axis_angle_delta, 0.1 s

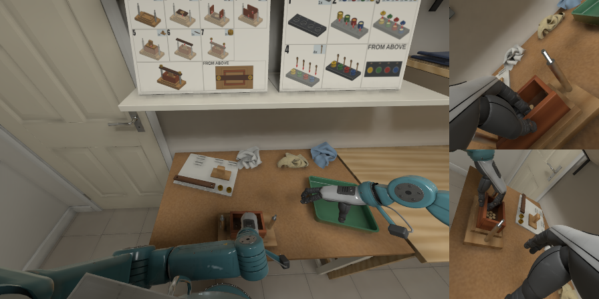R 413 -266 192, 0 0 -100, 42 91 0, 96, tips 15 -12 123, 21 106 124, 4 106 125. L 331 -37 91, 4 -4 -100, -99 -13 -4, 5, tips 15 -38 125, 21 -59 127, 4 -58 126. Base. Head 11 43. Camera 125 15 686, 72 13 -68, 18 -98 0

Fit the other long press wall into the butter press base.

left position: 0.0 0.0 -0.3; gripper: 0.0; thumb: -0.1 -1.5 -0.5; index: -0.1 0.7 -0.2; middle: 0.0 0.9 -0.4
base: 0.0 0.0 0.0
